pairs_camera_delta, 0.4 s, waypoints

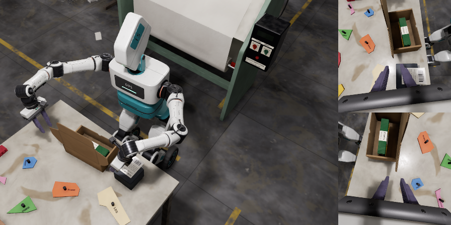R -657 79 1615, 11 70 71, -50 65 -56, 40. L -266 263 1496, -39 42 82, 49 -66 57, 40. Base. Camera 1513, 5 -62 -78

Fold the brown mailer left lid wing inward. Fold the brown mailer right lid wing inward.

R: position x=+36 y=+23 z=-3 | L: position x=-37 y=-10 z=+19 rotation rx=-0.1 ry=-0.1 rz=+0.0
